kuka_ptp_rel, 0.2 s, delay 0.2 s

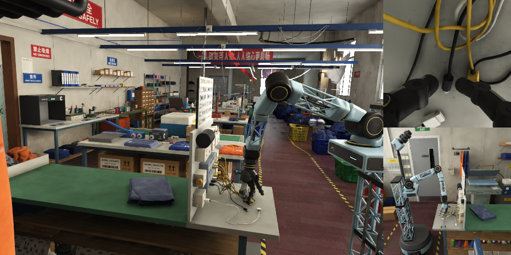R joints -12 66 -36 114 85 38 43, 598 -155 42, 3 9 -100, -66 -74 -9, 21, tips 0 -23 176, 30 123 158, 0 21 178, -30 124 158. Torso joints 710. Base. Camera 876 1412 702, 4 -99 -15, -100 -5 3

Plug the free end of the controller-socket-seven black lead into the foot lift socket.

PTP_REL {A1 -0.70, A2 0.36, A3 -0.09, A4 -0.31, A5 -0.90, A6 -0.32, A7 0.82}
GRIP(21.6)
